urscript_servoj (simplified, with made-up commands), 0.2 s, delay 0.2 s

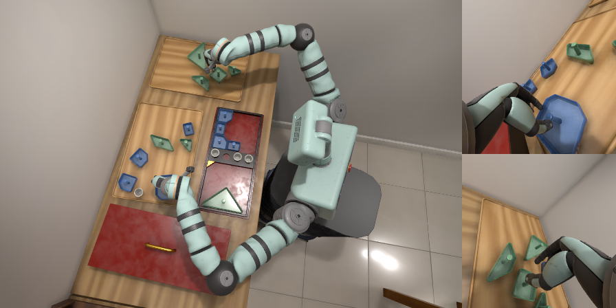R joints 145 63 -109 85 116 -97 112, 679 -229 127, 0 0 -100, 82 -57 -1, 13, tips 13 21 104, 13 57 106, 6 36 62. L joints 121 89 -85 107 102 -81 78, 628 296 69, 0 0 -100, -99 -10 0, 13, tips 13 -21 104, 13 -57 105, 5 -36 62. Torso joints 73. Base. Camera 352 363 978, 10 -30 -95, -92 -40 3
right: servoj([2.5260, 1.1053, -1.8943, 1.4810, 2.0286, -1.6856, 1.9489])
right: rq_move(214)
right: set_thumb([0.013, 0.021, 0.104])
right: set_index([0.013, 0.057, 0.106])
right: set_middle([0.006, 0.036, 0.062])
left: servoj([2.1052, 1.5496, -1.4753, 1.8590, 1.7821, -1.4121, 1.3610])
left: rq_move(213)
left: set_thumb([0.013, -0.021, 0.104])
left: set_index([0.013, -0.057, 0.105])
left: set_middle([0.005, -0.036, 0.062])
set_torso([0.073])
set_base([0.000, 0.000, 0.0000])

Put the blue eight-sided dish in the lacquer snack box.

right: rq_move(213)
right: set_middle([0.006, 0.037, 0.061])
left: servoj([2.0689, 1.5536, -1.4819, 1.8850, 1.7345, -1.3740, 1.3771])
left: rq_move(226)
left: set_thumb([0.013, -0.023, 0.104])
left: set_index([0.013, -0.055, 0.105])
set_base([0.000, 0.000, -0.0003])
